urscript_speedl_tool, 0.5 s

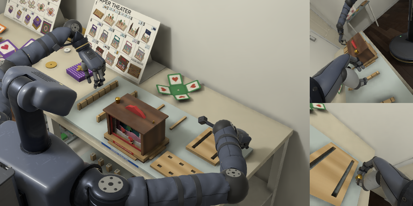R 287 1217 1235, 3 100 4, 66 -5 75, 12, tips 16 32 124, 23 58 125, 6 59 125, -10 41 58, -21 40 53. L -250 1074 1475, 0 100 0, -75 0 66, 27, tips 15 -26 125, 24 -68 126, 6 -68 126, -10 -41 66, -21 -39 60. Base. Camera 2066, 0 62 78, 100 1 0

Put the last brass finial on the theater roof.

speedl(in_tool([0.102, -0.063, -0.167, 0.00, 0.00, 0.00]), a=5) # right
rq_move(255) # right
set_thumb([-0.002, 0.005, -0.003]) # right
set_index([0.000, 0.000, 0.000]) # right
set_middle([0.000, 0.000, 0.000]) # right
set_ring([-0.002, 0.003, -0.003]) # right
set_little([-0.001, 0.002, -0.002]) # right
speedl(in_tool([0.000, 0.000, 0.000, 0.00, 0.00, 0.00]), a=5) # left
rq_move(181) # left
set_thumb([0.000, 0.000, 0.000]) # left
set_index([0.000, 0.000, 0.000]) # left
set_middle([0.000, 0.000, 0.000]) # left
set_ring([0.000, 0.000, 0.000]) # left
set_little([0.000, 0.000, 0.000]) # left
set_base([0.000, 0.000, 0.000])
